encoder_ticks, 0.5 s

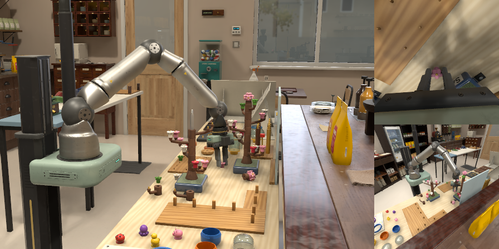R joints -52 51 -25 92 18 40 64, 532 297 19, 11 -10 -99, 68 73 0, 25. Torso joints 491. Camera 740 -1422 526, -20 96 -19, 98 20 0
1459,2623,1759,3098,2249,2499,2781,25,491

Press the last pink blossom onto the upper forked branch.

1451,2554,1745,3145,2230,2528,2769,0,492
